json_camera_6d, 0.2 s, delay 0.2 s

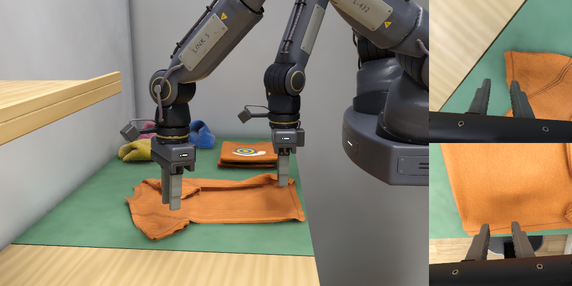R 155 80 1029, 2 97 25, 7 -25 97, 31. L -86 114 891, -4 97 23, -47 -22 86, 28. Base. Camera 1192, -2 -97 -25
{"right": {"position": [0.155, 0.080, 1.029], "rotation": [-0.997, 0.003, 0.072, 0.069, -0.253, 0.965], "gripper": 0.031}, "left": {"position": [-0.086, 0.114, 0.891], "rotation": [-0.884, 0.075, -0.461, -0.466, -0.216, 0.858], "gripper": 0.028}, "base": [0.000, 0.000, 0.000]}

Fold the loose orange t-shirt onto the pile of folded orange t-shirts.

{"right": {"position": [0.168, 0.062, 1.100], "rotation": [-0.997, 0.003, 0.072, 0.069, -0.254, 0.965], "gripper": 0.031}, "left": {"position": [-0.085, 0.114, 0.891], "rotation": [-0.884, 0.075, -0.461, -0.466, -0.216, 0.858], "gripper": 0.028}, "base": [0.000, 0.000, 0.000]}
